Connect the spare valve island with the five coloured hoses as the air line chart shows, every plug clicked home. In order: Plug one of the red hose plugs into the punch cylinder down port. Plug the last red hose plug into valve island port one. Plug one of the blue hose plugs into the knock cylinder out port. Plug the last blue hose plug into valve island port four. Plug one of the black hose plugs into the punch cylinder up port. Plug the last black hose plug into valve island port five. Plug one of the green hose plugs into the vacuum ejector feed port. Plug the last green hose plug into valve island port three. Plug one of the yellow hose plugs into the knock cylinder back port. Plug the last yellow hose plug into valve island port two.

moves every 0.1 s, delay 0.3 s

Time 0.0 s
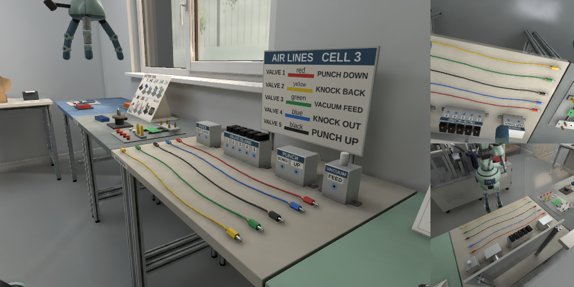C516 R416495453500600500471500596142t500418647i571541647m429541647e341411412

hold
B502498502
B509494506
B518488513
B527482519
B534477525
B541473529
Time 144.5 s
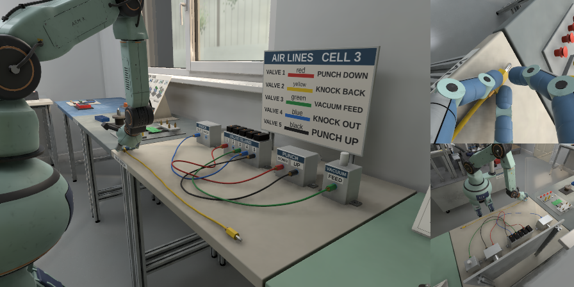C516 R407581522454561564553460575009t500492647i514508647m489509648e433457463

Rt500517488
hold
hold
hold
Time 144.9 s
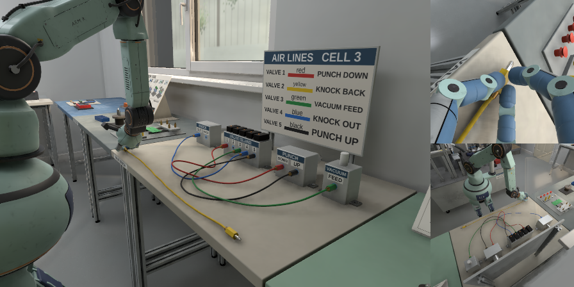C516 R407581522454561564553460575008t500495645i514508646m492512648e433457463

hold
R501493500
R503485501500501500500
R505479501500508500500
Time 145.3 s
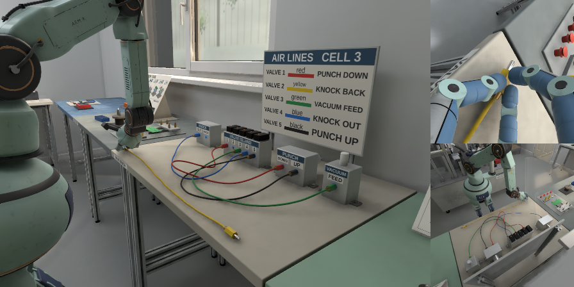C516 R407581522454561564553460575008t500496644i514508646m493514648e433457463

R507477501499515500500
R512480502499518500500
R518484503499518500500
R523489504499518500500
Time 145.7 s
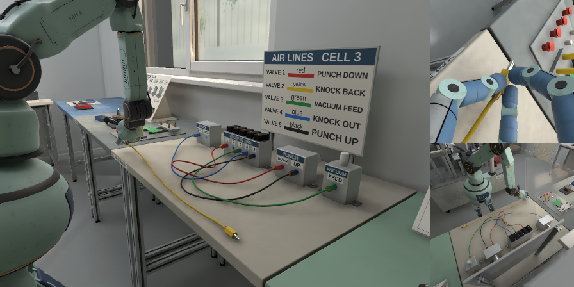C516 R409574522459561568559461571008t500496644i514508646m493514648e432452460

R525493504499519499500
R525496504499519499500
R525498505500518499500
R525499505500518499500
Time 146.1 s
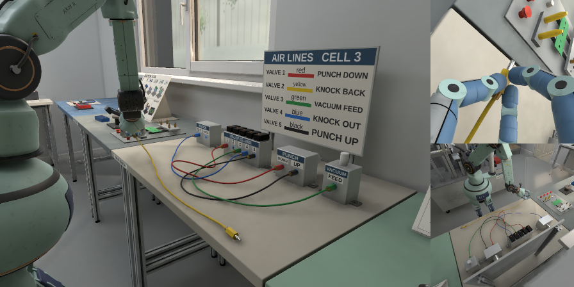C516 R418568524479562575576462553008t500496644i514508646m493514648e429444456

R526500505499519500500
R526500506499519500500
R526500506499519499500
R526500505499519499500
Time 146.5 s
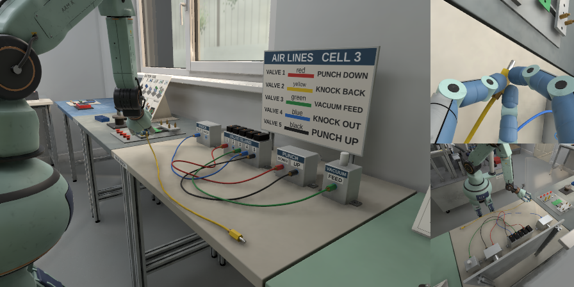C516 R430567526500563578587462531008t500496644i514508646m493514648e427443455

R526500505500519499500
R526500505500519499500
R526500506499519499500
R526500507499519499500
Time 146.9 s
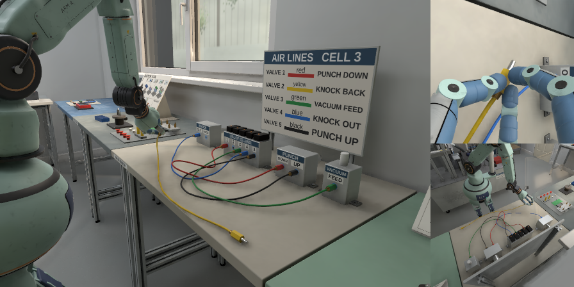C516 R442567529522564574592462506008t500496644i514508646m493514648e425443456

R526501507499519499500
R526502507499519500500
R525503507499518500500
R525503508499518499500
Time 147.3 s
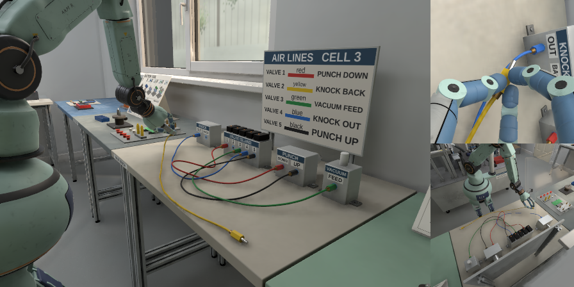C516 R454567531542564564590461480008t500497644i514508646m493515648e424445458

R525505509499519499500
R524508510500519499500
R522511510499518499500
R518510509499519499500
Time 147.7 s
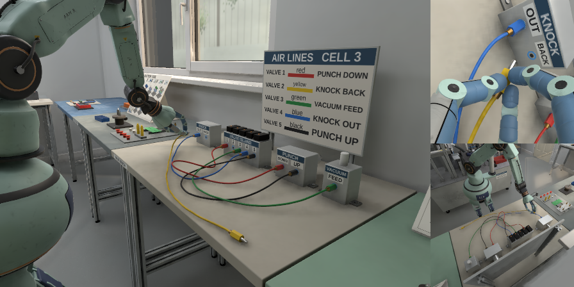C516 R466568534558565549581461457007t500497644i514508646m493515648e423449462

R513508507500518500500
R507505504500511500500
hold
hold
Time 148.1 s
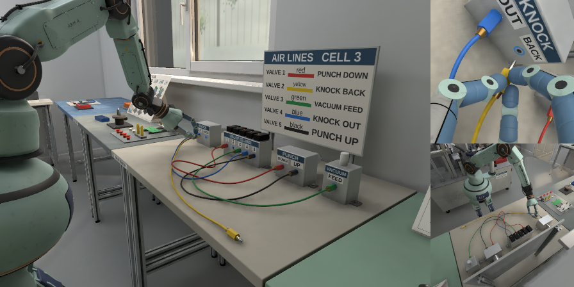C516 R475572537569565531566460436007t500497644i514508646m493515648e423458468

hold
R502501502499500501500
R505501504498501503500
R506500505497501503500
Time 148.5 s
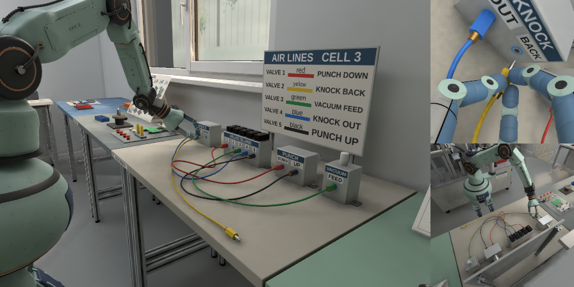C516 R476573537571565526562460432007t500497644i514508646m493515648e422462470

R506500504497500503500
R505500504
R505500503500500501500
R504500503
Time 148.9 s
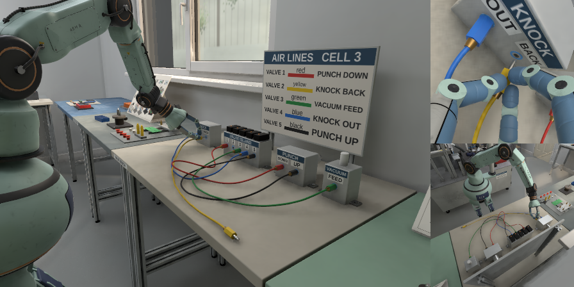C516 R478574539569569523563460433007t500497644i514508646m493515648e423463470

R504500503
R504500503
R504500503
R505500504
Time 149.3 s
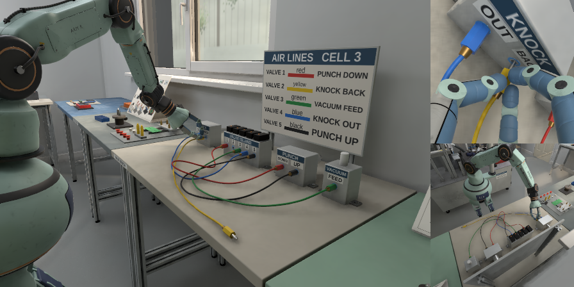C516 R480574541568570523563461433007t500497644i514508646m493515648e424464470

R506500504
R505500503
hold
hold
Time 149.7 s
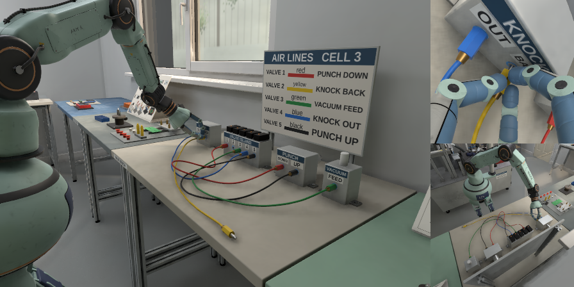C516 R481574541568570523563461433007t500497644i514508646m493515648e425464471

hold
Rt500487500m492505500
Rt500490498m492505499
Rt500489498m492505499
Rt500488501m494504500
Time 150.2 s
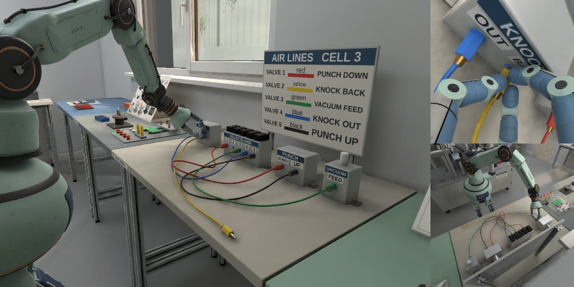C516 R481574542568570523563461433008t500497644i514508646m493515648e425465471

Rt500494503i501500501m500500501
Rt500498503i502500501m502499501
Ri503499502m503498501
Rt500502501
